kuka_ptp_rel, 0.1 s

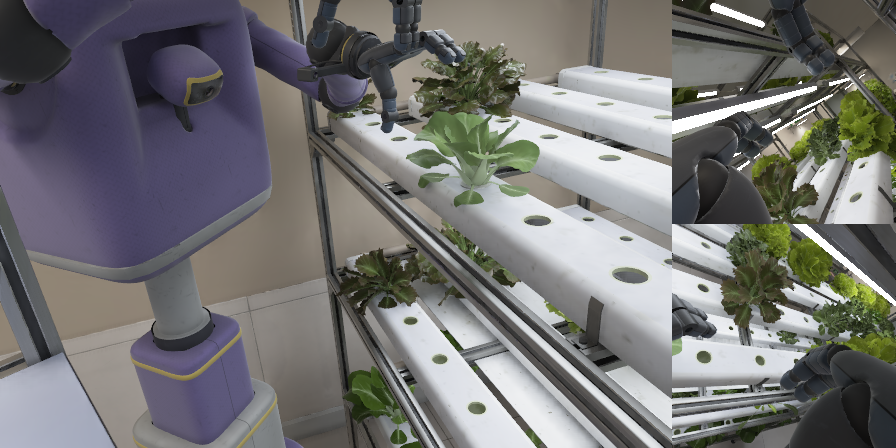R joints 93 22 -62 81 -124 100 -131, 569 -136 1513, -5 -4 -100, 100 -3 -5, 83, tips 17 -11 104, 26 92 107, 7 92 107. L joints 55 14 -55 100 0 -60 55, 583 -12 1418, 61 -27 -74, -72 19 -66, 83, tips 17 31 91, 26 -113 92, 7 -113 92. Torso joints 679. Camera 836 -659 1565, -48 78 -41, 87 48 -11

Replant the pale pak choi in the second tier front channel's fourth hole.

L: PTP_REL {A1 -3.26, A2 -1.45, A3 0.35, A4 -0.68, A5 -7.89, A6 3.13, A7 3.64}
